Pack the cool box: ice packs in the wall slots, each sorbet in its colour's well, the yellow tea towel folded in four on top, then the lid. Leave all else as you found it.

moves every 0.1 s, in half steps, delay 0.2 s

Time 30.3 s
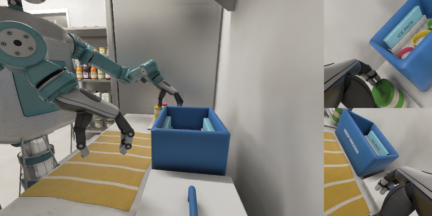C515 R469544324500600500596500529061t515509624i521585626m504586625e388504274 L509549431503600500402503521070t515496624i521411625m504412623e440512494

hold
L495522503m500498504
L495502503e506490501
L499482502e514482499
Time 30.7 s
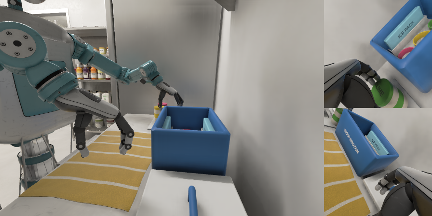C515 R469544324500600500596500529061t515509624i521585626m504586625e388504274 L509549431504600499402504521071t515496624i521410625m504410624e440512494

L516478498
L532482496m500501500
L524492496m500501499
Lm500501498
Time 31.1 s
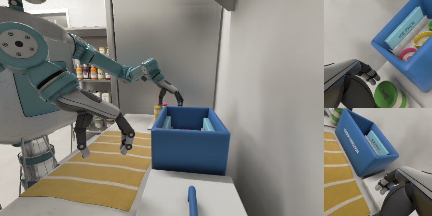C515 R469544324500600500596500529061t515509624i521585626m504586625e388505274 L511546431500600500402500521071t515496624i521410625m504409627e443509493

hold
L500498502
L500502502
L494514501
L490528502500502500500
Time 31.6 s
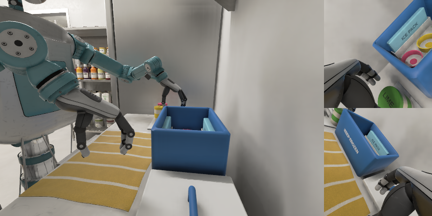C515 R469544324500600500596500529061t515509624i521585626m504586625e388504274 L513545431500600500402500521071t515496624i521410625m504410625e444509492

L492532502
L496530501
L500518500
L500506500
